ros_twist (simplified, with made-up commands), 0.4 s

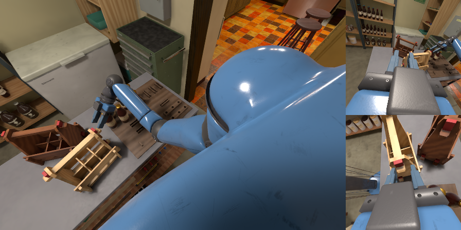R 586 -41 259, -8 76 -65, 100 7 -4, 39. L 270 402 445, 96 -24 -13, -24 -97 5, 26. Base. Camera 78 -50 878, 37 -39 -84, -72 -69 0

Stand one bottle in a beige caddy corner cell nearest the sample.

right_twist: {linear: {x: 0.068, y: -0.047, z: -0.024}, angular: {x: -0.51, y: 0.13, z: -0.46}}
right_gripper: {position: 0.051}
left_twist: {linear: {x: 0.000, y: 0.000, z: 0.000}, angular: {x: 0.00, y: 0.00, z: 0.00}}
left_gripper: {position: 0.026}
cmd_vel: {linear: {x: 0.000, y: 0.000}, angular: {z: 0.000}}
